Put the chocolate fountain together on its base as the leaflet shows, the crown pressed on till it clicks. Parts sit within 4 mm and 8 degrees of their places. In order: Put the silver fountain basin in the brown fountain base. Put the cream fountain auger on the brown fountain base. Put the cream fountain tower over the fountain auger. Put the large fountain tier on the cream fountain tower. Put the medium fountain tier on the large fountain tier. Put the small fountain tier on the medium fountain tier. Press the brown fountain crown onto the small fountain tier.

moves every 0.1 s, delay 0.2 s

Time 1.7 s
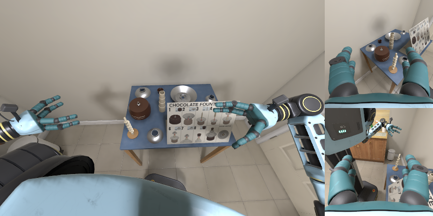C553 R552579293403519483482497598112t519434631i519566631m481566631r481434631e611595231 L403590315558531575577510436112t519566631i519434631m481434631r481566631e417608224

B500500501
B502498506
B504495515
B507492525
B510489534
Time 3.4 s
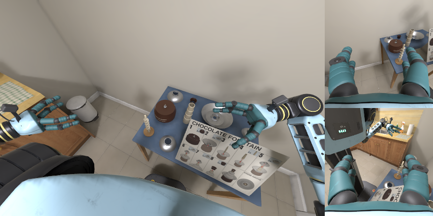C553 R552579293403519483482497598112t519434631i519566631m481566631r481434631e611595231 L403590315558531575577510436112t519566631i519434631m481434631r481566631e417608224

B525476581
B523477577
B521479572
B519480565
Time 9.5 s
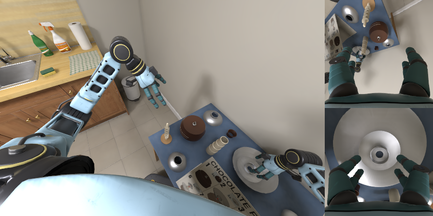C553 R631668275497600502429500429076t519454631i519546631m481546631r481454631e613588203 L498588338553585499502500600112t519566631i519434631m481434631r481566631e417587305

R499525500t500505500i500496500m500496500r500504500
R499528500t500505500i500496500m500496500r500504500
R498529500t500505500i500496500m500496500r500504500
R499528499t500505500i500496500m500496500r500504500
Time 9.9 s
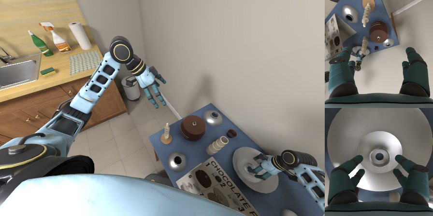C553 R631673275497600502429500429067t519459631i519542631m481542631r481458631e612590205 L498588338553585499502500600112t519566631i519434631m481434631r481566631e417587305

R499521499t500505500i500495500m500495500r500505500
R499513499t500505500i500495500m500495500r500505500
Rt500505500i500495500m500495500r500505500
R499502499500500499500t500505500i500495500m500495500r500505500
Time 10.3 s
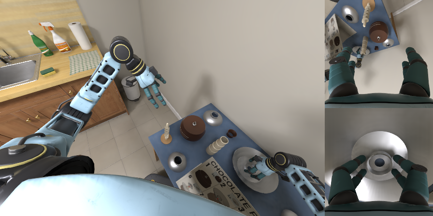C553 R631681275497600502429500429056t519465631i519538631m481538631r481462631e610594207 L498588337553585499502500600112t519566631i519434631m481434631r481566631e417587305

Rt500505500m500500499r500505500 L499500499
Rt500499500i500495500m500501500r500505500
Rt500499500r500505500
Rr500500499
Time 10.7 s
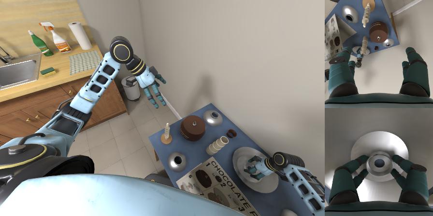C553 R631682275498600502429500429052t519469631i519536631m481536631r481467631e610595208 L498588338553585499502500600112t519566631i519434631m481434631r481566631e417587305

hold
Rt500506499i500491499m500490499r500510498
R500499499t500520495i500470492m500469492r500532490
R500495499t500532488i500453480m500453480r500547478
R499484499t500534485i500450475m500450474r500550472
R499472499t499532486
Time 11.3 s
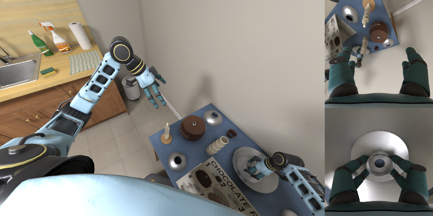C553 R631682275498600502429500429047t519471630i519534631m481533631r481470631e610595208 L498588338553585499502500600112t519566631i519434631m481434631r481566631e417587305

R499466499t499531487i500450475m500450474
R498466499
R498476500
hold
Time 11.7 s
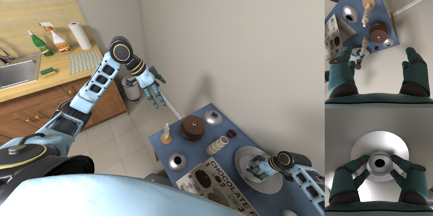C553 R631675275498600502429500429045t519472630i519533631m481533631r481472631e611591205 L498588337553585499502500600112t519566631i519434631m481434631r481566631e417587305

R499493500
hold
hold
R499498499
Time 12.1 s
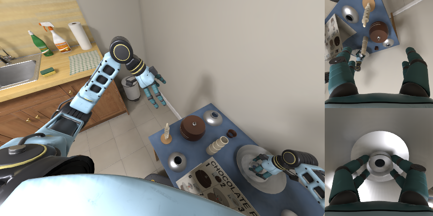C553 R631671275498600502429500429045t519472630i519533631m481533631r481472631e613588204 L498588337553585499502500600112t519566631i519434631m481434631r481566631e417587305

R499497500
R499490508
R499479518
R499466531e503504521
R498455541
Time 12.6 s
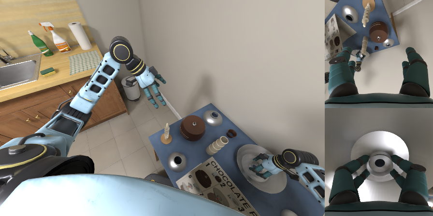C553 R631668277498600502429500429045t519472630i519533631m481533631r481472631e613588205 L498588337553585499502500600112t519566631i519434631m481434631r481566631e417587305

R496449547
R493446550
R487445549
R481445548
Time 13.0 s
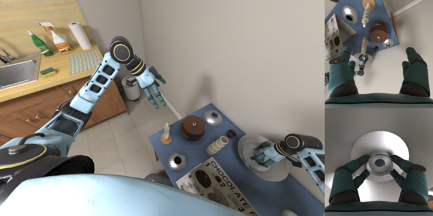C553 R630657288498600502429500429045t519472630i519533631m481533631r481472631e614589212 L498588337553585499502500600112t519566631i519434631m481434631r481566631e417587305

R473446546
R466447543
R458450539500500501500
R452452535e495495542
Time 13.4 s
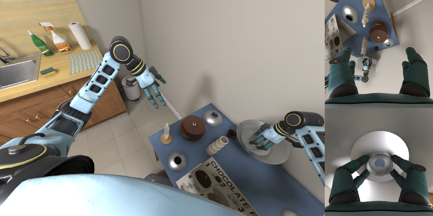C553 R625640303498600502429500429045t519472630i519533631m481533631r481472631e615589225 L498588337553585499502500600112t519566631i519434631m481434631r481566631e417587304

R446456532e498488539
R442459529e501481537
R439465527e500478537
R435472525e497478538
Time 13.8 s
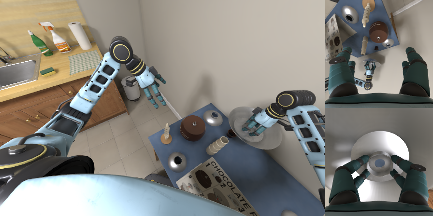C553 R610626315497600501429499429045t519472630i519533631m481533631r481472631e614588238 L498588337553585499502500600112t519566631i519434631m481434631r481566631e417587304

R433484525e492481539
R431496524e484490539
R432511523
R434523521
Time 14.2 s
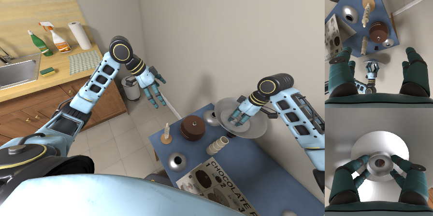C553 R590618323498600501429500429045t519472630i519533631m481533631r481472631e613582249 L498588337553585499502500600112t519566631i519434631m481434631r481566631e417587304

R438535519
R441542517
R444547516
R447549514
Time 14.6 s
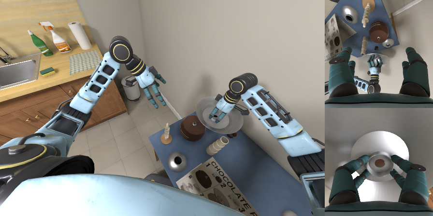C553 R571625330498600501429499429045t519472630i519533631m481533631r481472631e605583260 L498588337553585499502500600112t519566631i519434631m481434631r481566631e417587304

R458547511t499530488i501450475m501450474r501547473
R471542507
R484529503501500501500i501450475m501450474r501547473
Ri501450475m501450474r501547473
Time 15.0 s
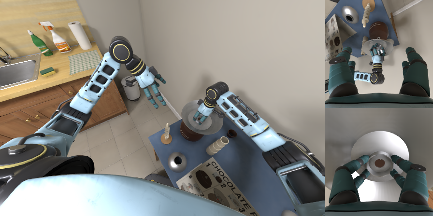C553 R555642336498600501429499429045t519472630i519533631m481533631r481472631e592590267 L498588337553585499502500600112t519566631i519434631m481434631r481566631e417587304

Ri501450475m501450474r501547473
Ri501450475m501450474r501547473
Ri501450474m501450473r501547472
Ri501450474m501450473r501547472
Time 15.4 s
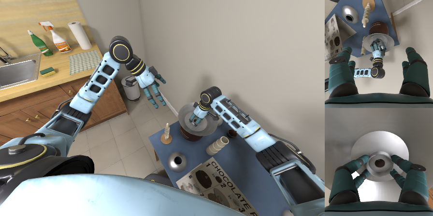C553 R553646336497600501429499429045t519472630i519533631m481533631r481472631e591591267 L498588337553585499502500600112t519566631i519434631m481434631r481566631e417587304

Ri501450475m501450474r501547473
Ri501450475m501450474r501547473
Ri501450475m501450474r501547473
R501499498i501450475m501450474r501547473
Ri502450474m502450473r501547472
Ri502450474m502450473r502547472
Ri502450475m502450473r502547473
Ri502450475m502450473r502547473
Ri502450474m502450473r502547472
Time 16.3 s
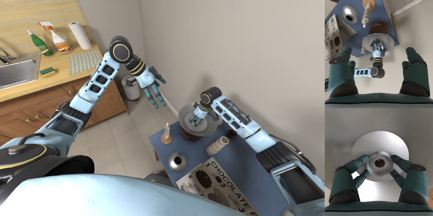C553 R553646336497600502429499429045t520472630i519533631m481533631r481472631e591592267 L498588337553585499502500600112t519566631i519434631m481434631r481566631e417587304

Ri502450474m502450473r502547472
R500501499i502450474m502450473r502547472
R501507499i502450475m502450473r502547473
R501514499i502450475m502450473r502547473
R501519499i502450474m502450473r502547472
R501519499i502450474m502450473r502547472
R500517499500500500500i502450474m502450473r502547472
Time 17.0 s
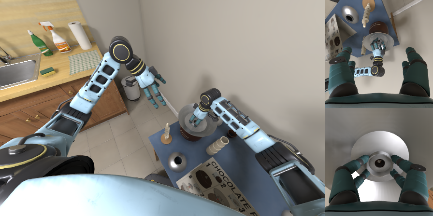C553 R553649336497600502429499429045t520472630i519533631m481533631r481472631e590592267 L498588337553585499502500600112t519566631i519434631m481434631r481566631e417587304

R500513499i502450474m502450473r502547472
R500511499i502450474m502450473r502547472
R500508498i502450474m502450473r502547472
Ri502450474m502450473r502547472
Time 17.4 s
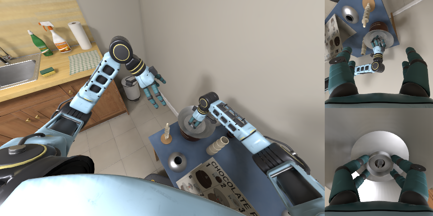C553 R553655336497600501429499429045t520472630i519533631m481533631r481472631e589594266 L498588337553585499502500600112t519566631i519434631m481434631r481566631e417587304

Ri502450474m502450473r502547472
Ri502450475m502450474r502547473
R500499499i502450475m502450473r502547473
Ri502450475m502450473r502547473
Ri502450475m502450473r502547473
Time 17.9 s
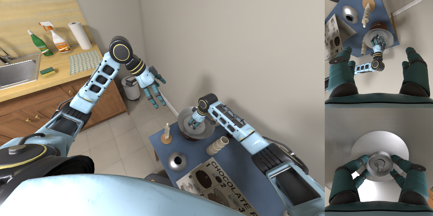C553 R553657336497600501429499429045t520472630i519533631m481533631r481472631e588594266 L498588337553585499502500600112t519566631i519434631m481434631r481566631e417587304

R501500499t499516496i501472492m501471491r501527491
Rt500499500i500499500m500500501r500499500
Rt500498500i500502500m500502500r500498500
Rt500496500i500504500m500504500r500496500
R500500499t500489500i500509500m500509499r500488500
Rt499486501i500510500m500510499r500486500
Rt499486501i500509500m500507500r500490500
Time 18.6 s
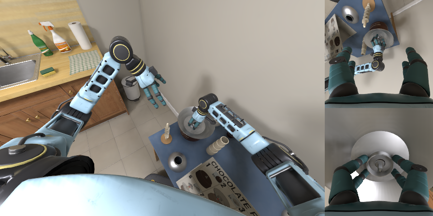C553 R553657336497600501429499429052t520469630i519537631m481537631r481468631e588594267 L498588337553585499502500600112t519566631i519434631m481434631r481566631e417587304

Rt499490501i500501500m500501500r500496500
Rt499494500i500497500m500498500
Rt499497500r500501500
Rt499499500
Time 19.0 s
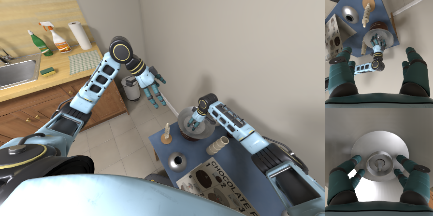C553 R553657336497600501429499429075t519454631i519545631m481544631r481457631e588594267 L498588337553585499502500600112t519566631i519434631m481434631r481566631e417587304

Rt500501500
Rt500502500
Rt500503500
Rt500504500
Rt500505501
hold
Rt500504501
Rt501504500
Rt501504500
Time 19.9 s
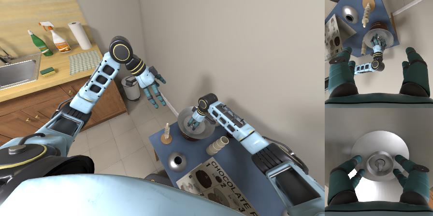C553 R553657336497600502429499429069t518457631i519542631m481543631r481458631e588594267 L498588337553585499502500600112t519566631i519434631m481434631r481566631e417587304

hold
Rt500503500
hold
R500495498t500489500i500512500m500511500r500488500 L502503496t500488500i500512500m500512500r500488500
R500486498t500474499i500524500m500523500r500476500 L506511492500501501500
R501474498t500474499 L511523485500502502500t500489500i500511500m500511500r500489500
R501464499t500485499 L517535477500503503500t500489499i500510499m500510499r500490499
R505456497500500501500t500497500 L521545471500503503500t500489500i500511500m500511500r500489500
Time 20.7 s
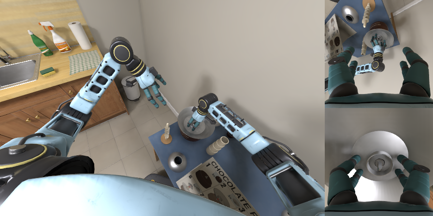C553 R553655336497600502429499429100t519441632i519557632m481557632r481443632e589593266 L499590336553585499502500600095t519555631i519444632m481444631r481556631e417589303

R510451495500501503500m500502500 L524551467500504503500t500489500i500511500m500511500r500489500
R520450491502502505500 L524551468501504503500t500488500i500512500m500512500r500488500
R532450487504503508500t500501500 L522546470501503503500t500488500i500511500m500511500r500489500
R542451483506504510500 L517536476t500488500i500511500m500511500r500489500
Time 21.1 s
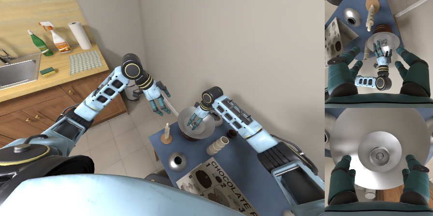C553 R554643336496600502429498429112t519433631i519566631m481566631r481434631e592591266 L504602329550586497505500600074t519544631i519454631m481454631r481546631e418593300

R548451480507505511500 L511524483500502502500t500489500i500512500m500512500r500488500
R550451479508505511500 L506513491t500495500i500510500m500510500r500489500
R550451479509505510500 Lt500496500i500505500m500505500r500495500
R549451480510505510500 L500502498500500500500t500497499i500503499m500503499r500497499
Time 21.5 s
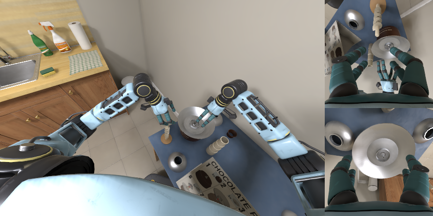C553 R565628332487599508427496432112t519434631i519566631m481566631r481434631e604588259 L510615321548588496508500600047t519530631i519467631m481467631r481533631e419598297

R549451480511506509500 Lt500491498i500511497m500511497r500489497
R549451479512506508500 Lt500499500i500502500m500502500r500498500
R549451479512506508500 Lt500502501
R548452479513506507500
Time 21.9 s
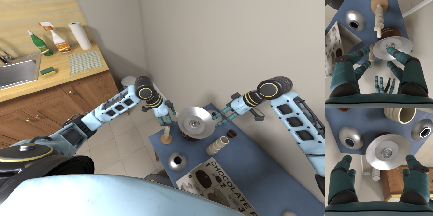C553 R580613326477595520423495436112t519434631i519566631m481566631r481434631e615582245 L510616321547588496509500600033t519524630i519474631m481474631r481526631e419598296

R547453480513506506500
R541458482512505504500 Lt500501500
R532466485510504503500 Lr500501500
R521476490
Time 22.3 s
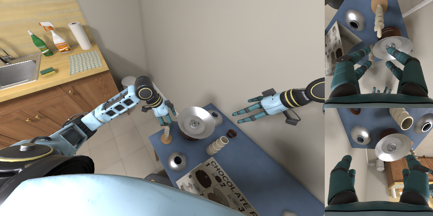C553 R595598320471589534419497441112t519434631i519566631m481566631r481434631e622574230 L510616321547588496509500600035t519525631i519475631m481474631r481525631e419598297

R511486494
hold
R500497499501500500500
R499499499
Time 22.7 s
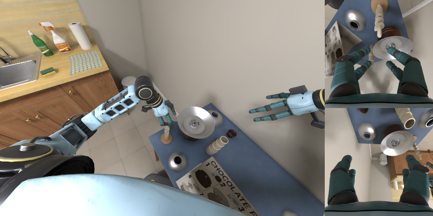C553 R604589317470585543417499444112t519434631i519566631m481566631r481434631e625567221 L510616321547588496509500600035t519526631i519474631m481474631r481526631e419598297

hold
hold
hold
L498508499t500495500i500505500m500505500r500495500
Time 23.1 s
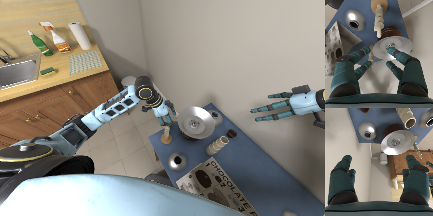C553 R604589317470585544417500444112t519434631i519566631m481566631r481434631e625566220 L510616321547588496509500600035t519526631i519474631m481474631r481526631e419598297

L498517500
L498525499t500495500i500505500m500505500r500495500
L498528499t500495500i500505500m500505500r500495500
L498529499t500495500i500505500m500505500r500495500
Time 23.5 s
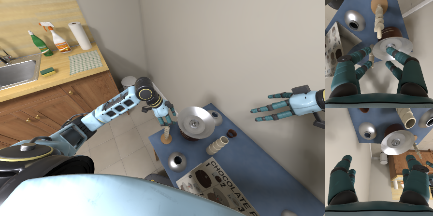C553 R604589317470585544417500444112t519434631i519566631m481566631r481434631e625566220 L510618321547588496509500600029t519523631i519477631m481477631r481523631e419598296

L498527499t500495500i500505500m500505500r500495500
L498519499t500495500i500505500m500505500r500495500
L499511500t500495500i500505500m500505500r500495500
L499504499t500495500i500505500m500505500r500495500
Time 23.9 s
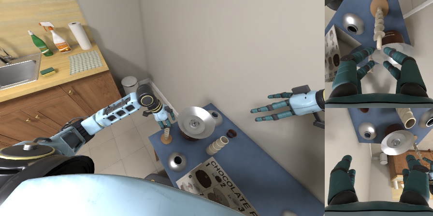C553 R604589317470585544417500444112t519434631i519566631m481566631r481434631e625566220 L510628321547588496509500600016t519516631i519483631m481483631r481517631e417601292

Lt500495500i500505500m500505500r500495500
Lt500499500i500501500m500505500r500495500
Lm500505500r500495500
Li500500499m500505500r500495500
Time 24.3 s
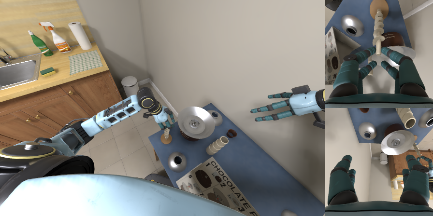C553 R604589317470585544417500444112t519434631i519566631m481566631r481434631e625566220 L510630321547588496509500600009t519512632i519487632m481488631r481512631e417601292

Lt500500499m500505500r500495500
Lt500486494i500520491m500517491r500483491
Lt500475486i500537477m500532476r500468476
Lt500468478i500545463m500540461r500459461
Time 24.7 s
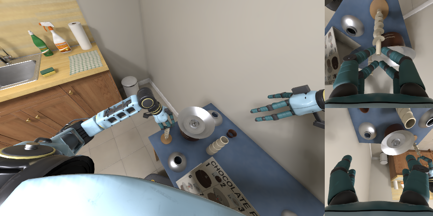C553 R604589317470585544417500444112t519434631i519566631m481566631r481434631e625566220 L510630321547588496509500600010t519512631i519486631m481493632r481507632e417601292

Lt500469479m500539463r500461463
Lt500474485i500539472m500534472r500466472
Lt500480490i500533480m500528480r500472480
L499498499t500486493i500525487m500520487r500480487
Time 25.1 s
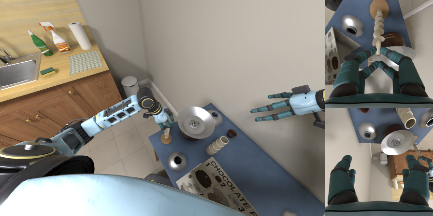C553 R604589317470585544417500444112t519434631i519566631m481566631r481434631e625566220 L510630321547588496509500600004t519509630i519489631m481496630r481505630e417601292

L499495499t500486494i500524488m500519488r500481488
L499484499r500480488
L499474499e505497506
L499469499
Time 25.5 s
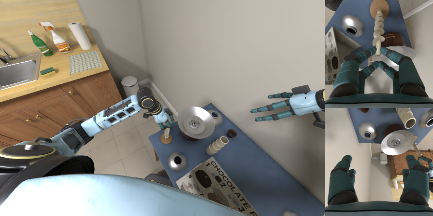C553 R604589317470585544417500444112t519434631i519566631m481566631r481434631e625566220 L510629321547588496509500600005t519510630i519488631m481495630r481505630e417601292

L499471500
L499480499
hold
L499495499
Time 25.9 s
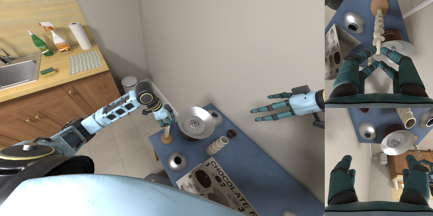C553 R604589317470585544417500444112t519434631i519566631m481566631r481434631e625566220 L510622321547588496508500600005t519510631i519488631m481495630r481505630e418600294

hold
hold
hold
L498487500
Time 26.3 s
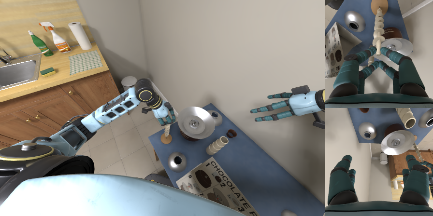C553 R604589317470585544417500444112t519434631i519566631m481566631r481434631e625566220 L510619321547588496509500600005t519510631i519488631m481495630r481505630e419599295

L498473500500499500500
L499454499500498500500
L500439499500497500500
L503429500500496499500t500483492i500527485m500522486r500478486e519474532
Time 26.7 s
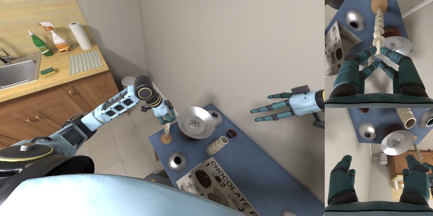C553 R604589317470585544417500444112t519434631i519566631m481566631r481434631e625566220 L510614321547588496508500600005t519510631i519488631m481495630r481505630e419598296

L508428502499496499500t500480489i500531481m500526482r500474482e519461538
L525443508499495499500t500477487i500535477m500530478r500470478e527458538
L544462515499495500500t500475485i500538473m500533474r500467474
L560481520499495500500t500476486r500467475
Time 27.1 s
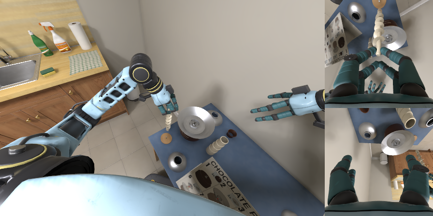C553 R604589317470585544417500444112t519434631i519566631m481566631r481434631e625566220 L513591322548588498503500600005t519509630i519488631m481495630r481505630e426587308

L569493523500496500500r500467474
L572499524500496499500t500473483i500541468m500536469r500464469
L572503524501496499500t500470480i500544463m500539464r500461464
L567508523501496499500
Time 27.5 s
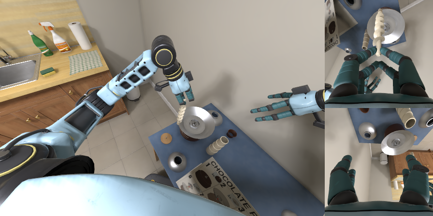C553 R604589317470585544417500444112t519434631i519566631m481566631r481434631e625566220 L532587329547588499499502600004t519509630i519489631m481495630r481505630e443579315

L560515520501496499500
L543523515
L526528509
L511523504
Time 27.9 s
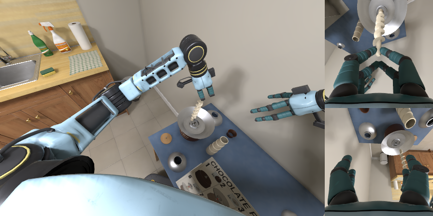C553 R604589317470585544417500444112t519434631i519566631m481566631r481434631e625566220 L550589335547588500495503600004t519509630i519489631m481496630r481505630e457575316

hold
L500506500501499499500
Lt500475485i500539470m500534472r500466472
Lt500480490i500533479m500528481r500472481
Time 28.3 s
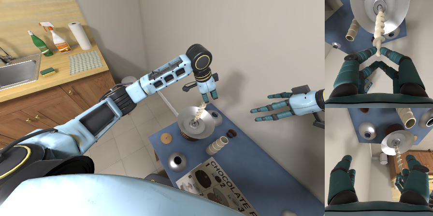C553 R604589317470585544417500444112t519434631i519566631m481566631r481434631e625566220 L555596337547588501494502600004t519509630i519489631m481496630r481505630e461576314

Lt500486494i500525486m500520488r500480488
Li500524487m500519488r500481488
L498501499500502499500
L498503498499503499500
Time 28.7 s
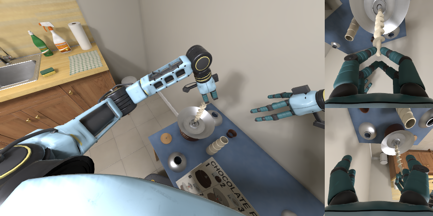C553 R604589317470585544417500444112t519434631i519566631m481566631r481434631e625566220 L555596337548588502494502600005t519510630i519489631m481495630r481505630e461577314

L498505498498504499500
L498507498
L499508499
L499510499
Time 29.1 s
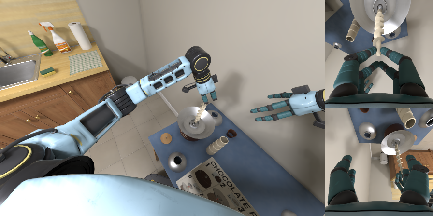C553 R604589317470585544417500444112t519434631i519566631m481566631r481434631e625566220 L555598337548587499497503600005t519510631i519489631m481495630r481505630e461578314

L499511499500501500500
L498514499t500484492i500526485m500522486r500478486
L498518500t500481490i500531481m500526483r500474483
L499518501t500481488i500530480m500530478r500470478
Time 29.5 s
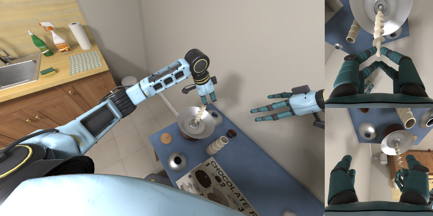C553 R604589317470585544417500444112t519434631i519566631m481566631r481434631e625566220 L556600337549587498498503600005t518510630i519489631m481495630r481505630e461578314

L499510500t500479487i500531477m500534474r500466474
Lt500501503i500499503m500501502r500499502
Lt500501503
Lt500500502i500500502m500501501r500499501
